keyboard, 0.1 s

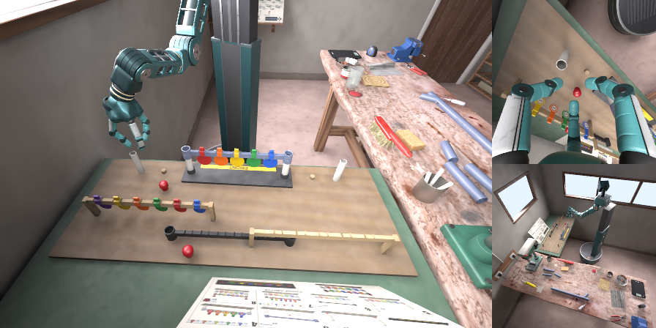R -346 455 554, 3 100 -7, 99 -2 15, 42, tips 0 -29 152, 25 15 153, -25 15 152. Base. Camera 612, 0 71 71, 100 -1 0

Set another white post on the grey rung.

> a9 f5 w1 i1 q1
